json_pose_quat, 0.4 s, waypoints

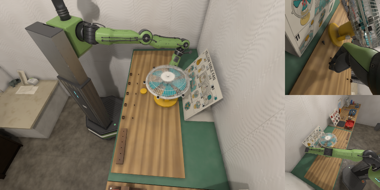R 325 -618 70, 2 43 -90, -97 -20 -12, 0, tips 14 40 124, 17 52 126, 6 44 68, -10 41 60. Base. Camera -508 -907 887, 50 35 -79, 50 -87 -7
{"arm": {"position": [0.325, -0.618, 0.070], "rotation": [0.179, -0.765, 0.605, 0.128], "gripper": 0.000, "thumb": [0.014, 0.040, 0.124], "index": [0.017, 0.052, 0.126], "middle": [0.006, 0.044, 0.068], "ring": [-0.010, 0.041, 0.060]}, "base": [0.000, 0.000, 0.000]}

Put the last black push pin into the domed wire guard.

{"arm": {"position": [0.325, -0.619, 0.054], "rotation": [0.180, -0.765, 0.605, 0.127], "thumb": [0.015, 0.044, 0.123], "index": [0.018, 0.048, 0.124]}}
